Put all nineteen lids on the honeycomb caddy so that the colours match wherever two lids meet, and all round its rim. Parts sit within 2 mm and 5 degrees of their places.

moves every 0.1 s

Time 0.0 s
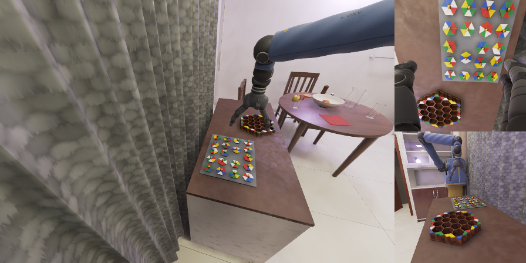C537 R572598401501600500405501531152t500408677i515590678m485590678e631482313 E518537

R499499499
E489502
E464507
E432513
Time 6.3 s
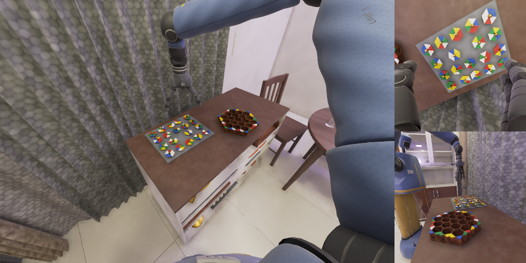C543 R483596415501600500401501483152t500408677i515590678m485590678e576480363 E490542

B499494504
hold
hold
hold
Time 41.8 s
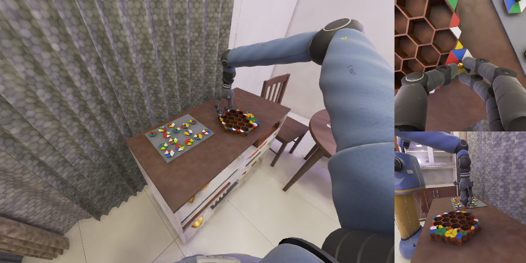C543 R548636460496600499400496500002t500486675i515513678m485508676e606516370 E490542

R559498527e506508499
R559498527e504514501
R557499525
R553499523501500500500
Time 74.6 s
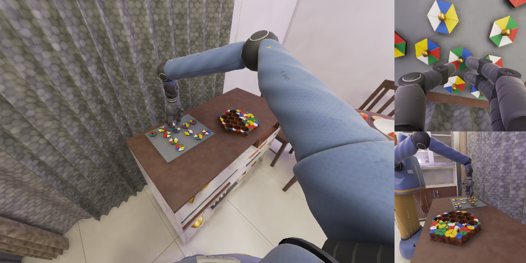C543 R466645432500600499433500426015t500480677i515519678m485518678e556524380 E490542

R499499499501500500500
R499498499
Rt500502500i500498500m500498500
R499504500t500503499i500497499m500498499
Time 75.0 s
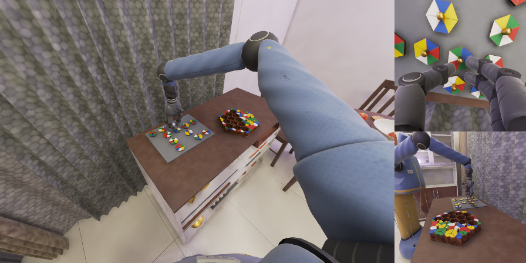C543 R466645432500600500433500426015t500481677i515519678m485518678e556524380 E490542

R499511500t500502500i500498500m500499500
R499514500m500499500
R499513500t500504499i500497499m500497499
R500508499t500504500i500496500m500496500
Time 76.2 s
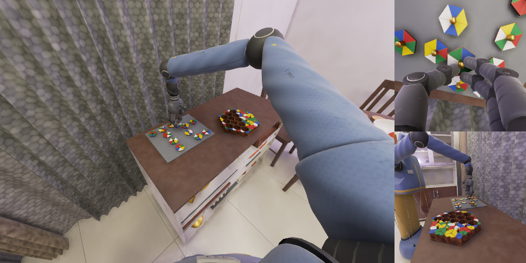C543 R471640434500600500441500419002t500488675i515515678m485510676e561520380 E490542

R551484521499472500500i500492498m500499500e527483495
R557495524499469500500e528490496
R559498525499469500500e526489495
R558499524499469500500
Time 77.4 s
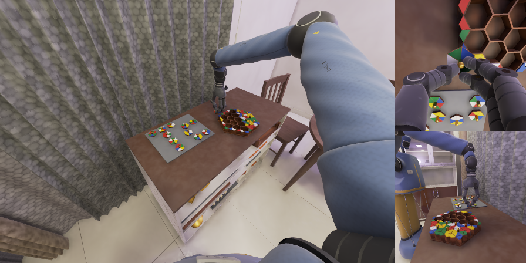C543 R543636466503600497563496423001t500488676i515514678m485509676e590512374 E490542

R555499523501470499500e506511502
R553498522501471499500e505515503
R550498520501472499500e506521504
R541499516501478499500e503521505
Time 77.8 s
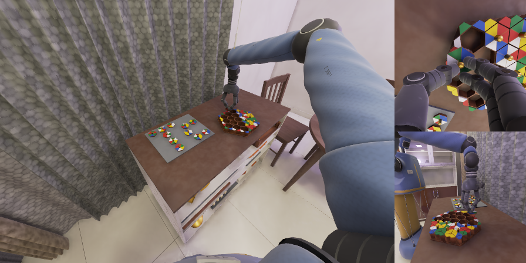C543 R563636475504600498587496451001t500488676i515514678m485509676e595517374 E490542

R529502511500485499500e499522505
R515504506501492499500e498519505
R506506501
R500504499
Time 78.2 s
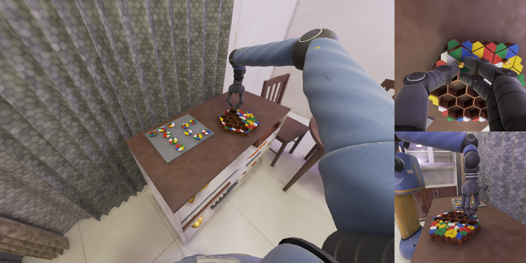C543 R574638479504600499595496469001t500488676i515514678m485509676e596522375 E490542

hold
hold
R499498498
hold
R499500498
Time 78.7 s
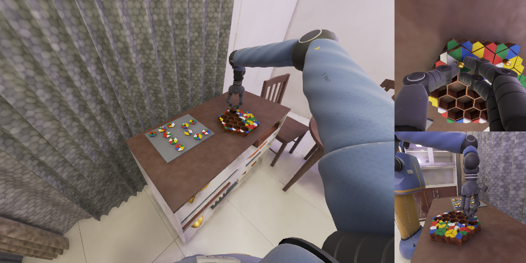C543 R574639479505600500595495469001t500488676i515514678m485509676e596522375 E490542

R498507498499500500500
R498513498498500500500t500505498i500491497m500499500
R498514498
R499510498t500504499i500494498
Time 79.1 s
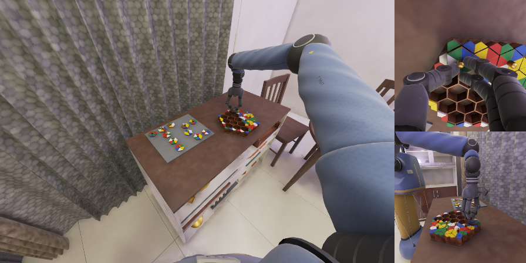C543 R574643479505600498595495469001t500488676i515514678m485509676e594526376 E490542

R499505498t500501500i500498500m500501500
R498502498t500499500i500501500m500502500
R498500499t500498500i500503500m500503500
Rt500496499i500504499m500504500
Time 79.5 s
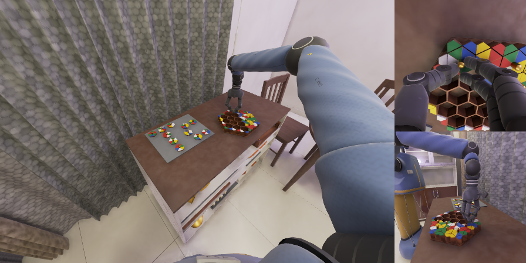C543 R573646479505600498595495469004t500486676i515516679m485510676e594527376 E490542

Rm500505500
R499499498t500496500i500503500
Rt500498500i500501500m500502500
hold
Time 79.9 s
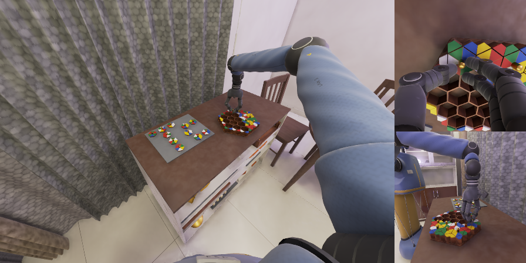C543 R573646479505600498595495469011t500483675i515519678m485514676e594527376 E490542

R500492498t500499501
R500483498t500499501
R493477496t500499501m500502501
R481477491t500499500m500503501
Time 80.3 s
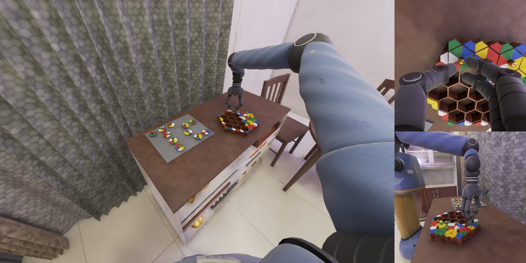C543 R572641479505600498595495469012t500482676i515519678m485514676e595524375 E490542

R464484486t500499500
R448491480t500499500m500503501
R439496477
R437498476
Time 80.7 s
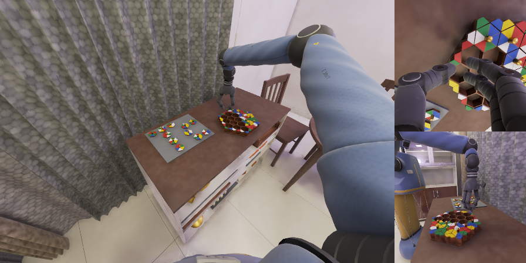C543 R553637472505600498595495469015t500481676i515519678m485518677e592519375 E490542

R437499476500500501500t500499500
R437498476
R437498476
R437498476500500502500
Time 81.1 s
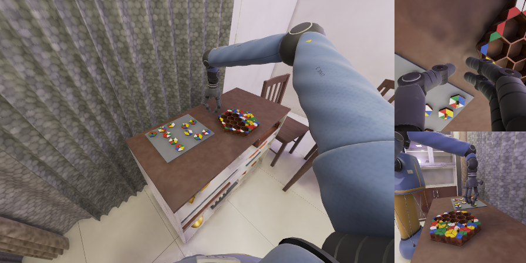C543 R527637462505600499595495469016t500480676i515519678m485518678e584518377 E490542

R437499476e472502505
R438498477
R437498477
R437498476500500501500
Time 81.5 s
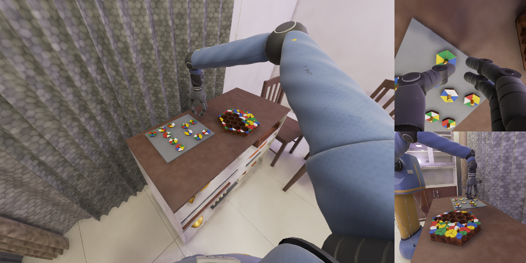C543 R501637453503600499595497468016t500480676i515519678m485518678e572518379 E490542

R438498476
R438498477
R437499477500500501500
R437499476
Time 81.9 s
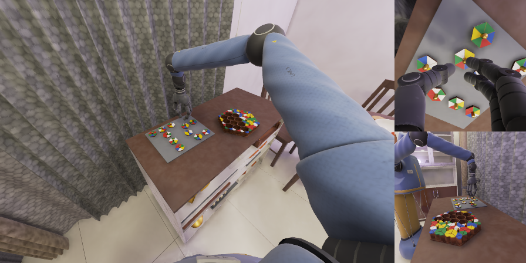C543 R475637443502600499595498468016t500480676i515519678m485518678e557520379 E490542

R438499476501500501500
R438499476e455507497
R444504479e456509496
R453512482500500501500e462512496
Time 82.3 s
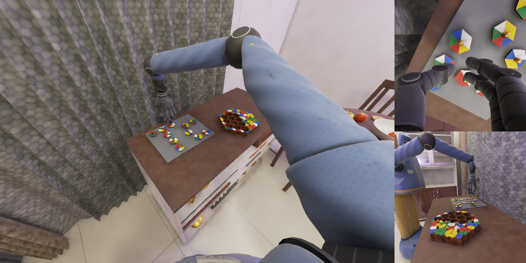C543 R450638434502600500595498468016t500480676i515519678m485518678e539521378 E490542

R468517488500500502500e474517499
R483517493
R495511498
R499504498
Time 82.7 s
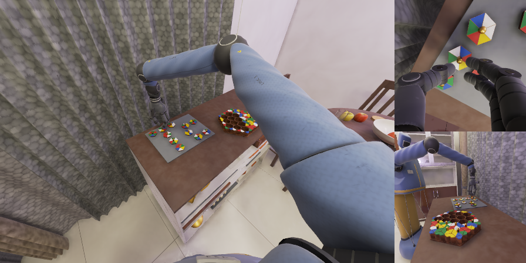C543 R441645431500600500595500468016t500480676i515519678m485518678e532526378 E490542

hold
hold
R499500499i500499500
R498506499t500501500
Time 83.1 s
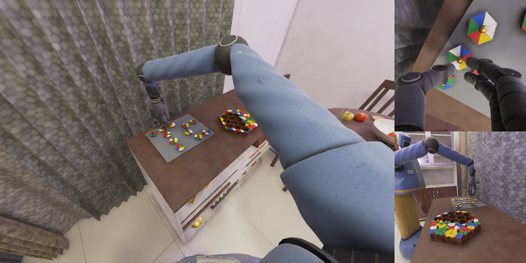C543 R441645431500600500595500468016t500480676i515519678m485518678e532526378 E490542

R497512499t500504499i500497499m500498499
R498514499t500504500i500496500m500496500
R499512499t500501500i500499500m500499500
R499506498t500503499i500497499m500498500
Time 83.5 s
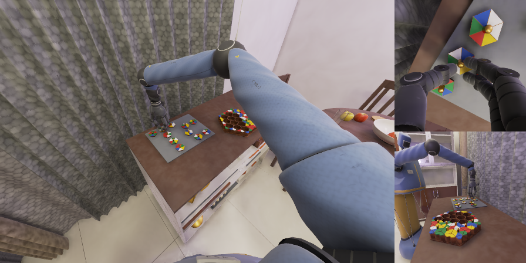C543 R441650431500600500595500468010t500483676i515516678m485516677e531530378 E490542

R499502498t500503500i500496500m500497500
Rt500502500i500498500m500499500
R500499499t500503499i500497499m500498499
Rt500505498i500496498m500497499
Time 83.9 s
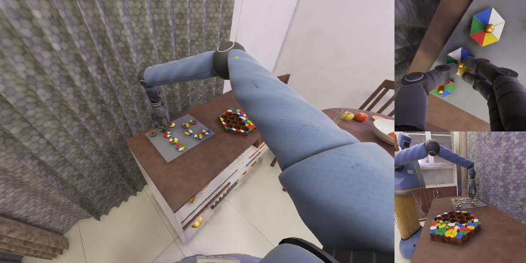C543 R441651431500600500595500468007t500485676i515514678m485514677e531531379 E490542

R500497499
R500487499t500505498i500495498m500496499
R503475499
R513464502500504500500i500494498
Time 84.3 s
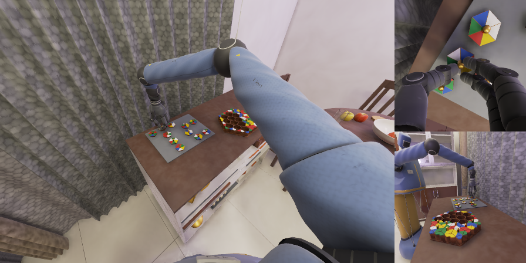C543 R441647431500600500595500469003t500487675i515514677m485510676e533527378 E490542

R526461506500508499500e519473498
R542471511500511499500e527473499
R552484513500513499500e536484501
R559495515499514499500e543497503
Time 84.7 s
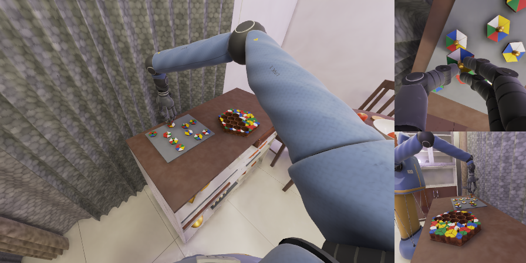C543 R457635436501600501589500455002t500487675i515514677m485510676e546517379 E490542

R559498516499515499500
R559499516499515499500
R559499514499514499500
R560498515500514499500
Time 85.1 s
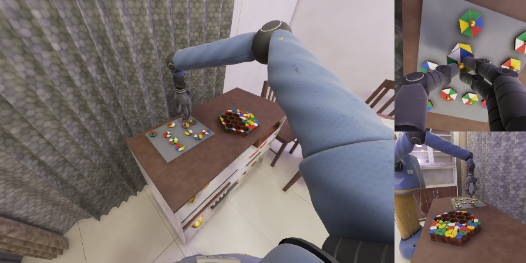C543 R482635442501600499578498437002t500487675i515514677m485510676e565517379 E490542

R559497515500515499500
R559498515500515499500e536504497
R559499515499515499500e533504496
R559499515499514499500e532504495
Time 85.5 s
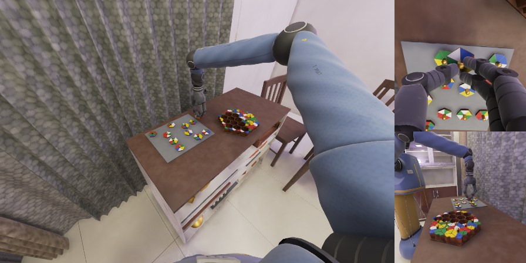C543 R507635449501600498562498422002t500487675i515514677m485510676e582518377 E490542

R559499515500514499500
R559498516500515499500
R560498516499515499500
R559498515499514499500
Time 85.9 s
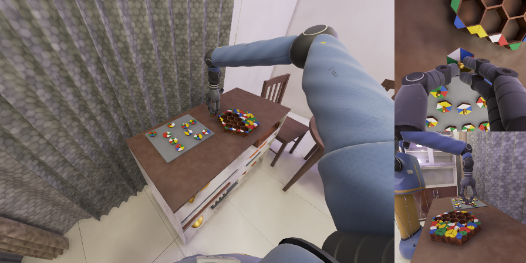C543 R532635456501600497544497410002t500487675i515514677m485510676e596520375 E490542

R560498515500514499500
R559498515500515499500e520508495
R559498515500515499500e516507496
R554498514500514499500e512507497
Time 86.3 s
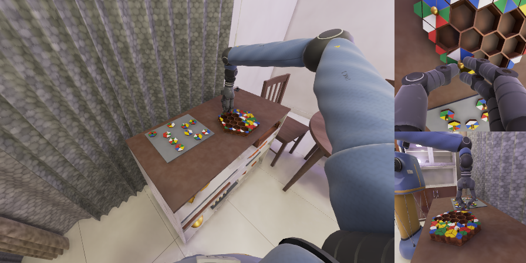C543 R558635463501600496524496403002t500487675i515514677m485510676e606522372 E490542

R548499512500512499500e507507499
R537501509500509499500e502508501
R524503506500505499500e499510502
R511505502
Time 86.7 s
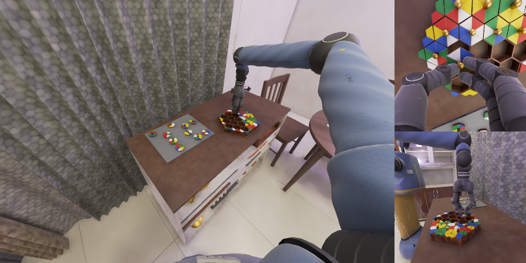C543 R574636468501600495511495401002t500487675i515514677m485510676e610524371 E490542

R503506499
hold
R499500498
hold
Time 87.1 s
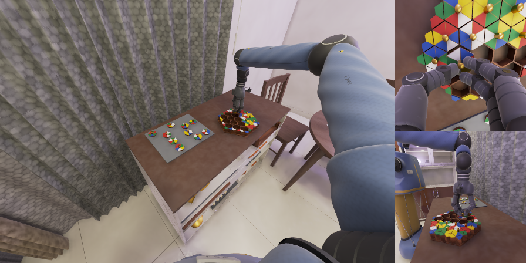C543 R575638468501600495511495401002t500487675i515514677m485510676e610525371 E490542

hold
R499508499502502500500
R498517498503502499500
R499518498
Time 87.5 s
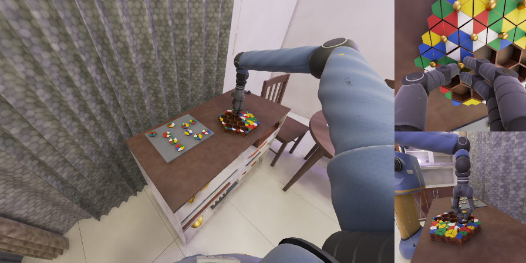C543 R575643468502600497509497400002t500487675i515514677m485510676e612527370 E490542

R498511499t500503499i500495498
R498506498t500501500i500498500
R498503497t500499500i500501500m500501500
Rt500498500i500502500m500503500
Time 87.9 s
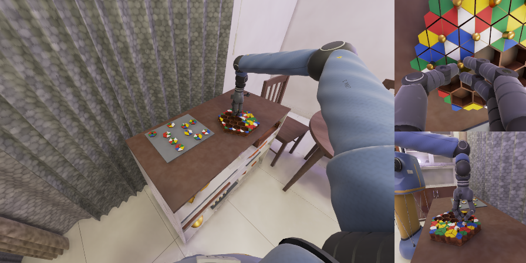C543 R575646467502600498509498400004t500486676i515514678m485510676e612529371 E490542

Rt500497500i500503500
R499499499m500503500
hold
R499497499t500499500
R499489499
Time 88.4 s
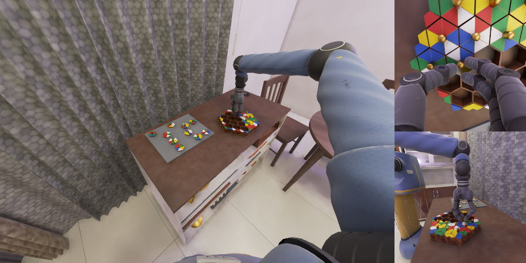C543 R575646468502600498509498400009t500484675i515517678m485513676e612529371 E490542

R498479498t500499500m500502501
R489475493t500498501i500501500m500503501
R476479485t500497501m500504502
R460486477m500504501e494492501
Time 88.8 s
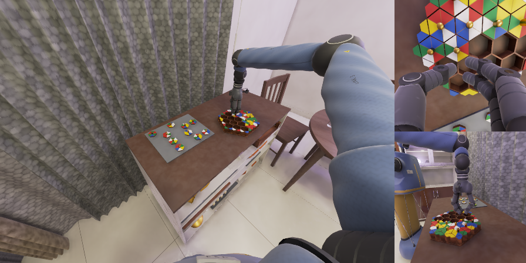C543 R568638464502600498509498400013t500481676i515518678m485516677e613525369 E490542

R447493470m500503501e489487502
R441497466e486487503
R440498466500500501500e486493504
R441499466e486499505
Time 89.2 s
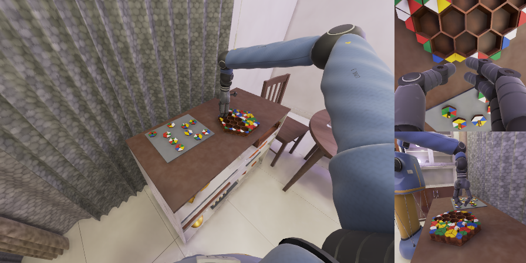C543 R544637451502600499509499400015t500481676i515518678m485518678e610519370 E490542

R442499466
R441498466
R441499466
R440498466500500501500e474502509
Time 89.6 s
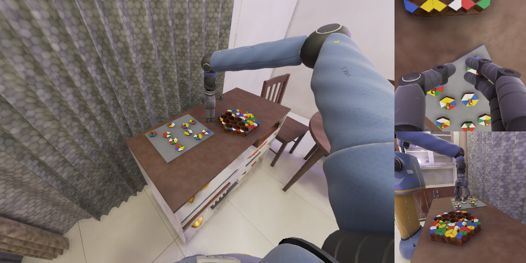C543 R520637437502600499509499400015t500481676i515518678m485518678e602519373 E490542

R441499466e467488507
R441498466e464485506
R441498466e464494507
R441499466500500501500e465503508
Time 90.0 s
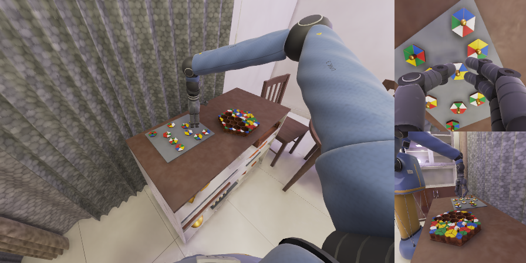C543 R495637423501600500509499400015t500481676i515518678m485518678e588514375 E490542

R442499466e463505508
R442499467e461505507
R443500467e460505506
R449506471
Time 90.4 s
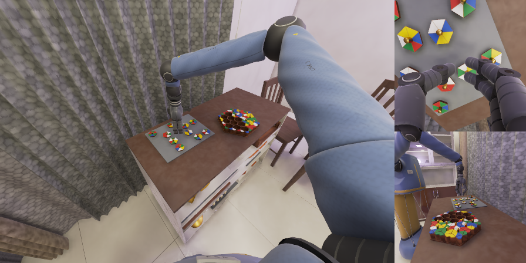C543 R472638410501600500509500400015t500481676i515518678m485518678e571515378 E490542

R460513477
R476517486500500501500
R489515493
R497509497
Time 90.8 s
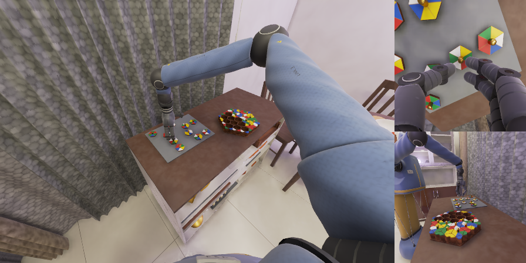C543 R463645405500600500509500400015t500481676i515518678m485518678e562520380 E490542

R499503498
hold
hold
R499506499t500501500i500499500m500499500
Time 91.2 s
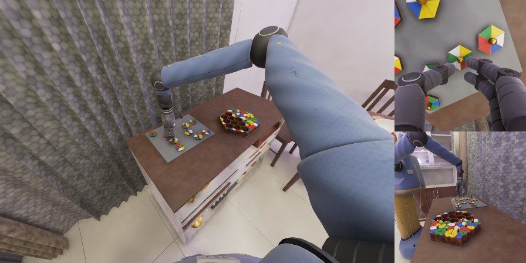C543 R463645405500600500509500400015t500481676i515518678m485518678e562521380 E490542

R499513499t500504499i500497499m500497499
R499516499t500499500i500501500m500501500
R500512499t500502500i500498500m500498500
R500507499t500501501i500498501m500498501
